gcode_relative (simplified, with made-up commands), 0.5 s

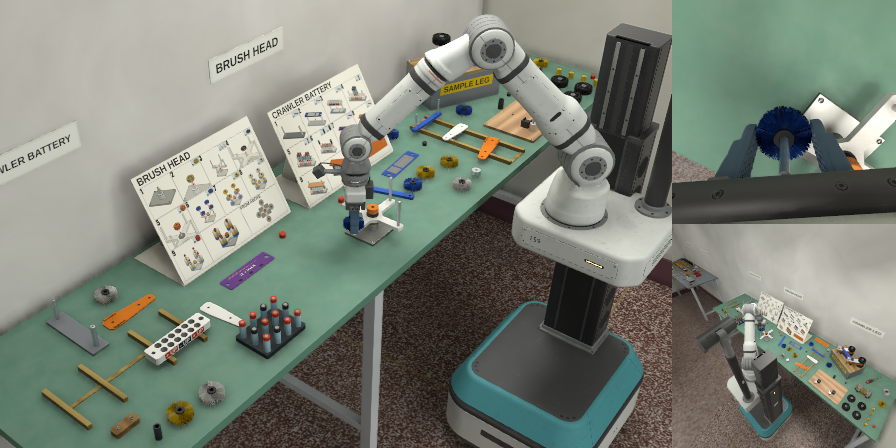R 444 -402 69, 1 0 -100, -76 -65 0, 51. Base. Camera 1761 606 1239, -63 -51 -58, -63 78 0

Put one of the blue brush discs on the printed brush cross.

G91 G1 X0.0 Y0.0 Z-4.7 A0.0 B0.0 C0.0 S63.5
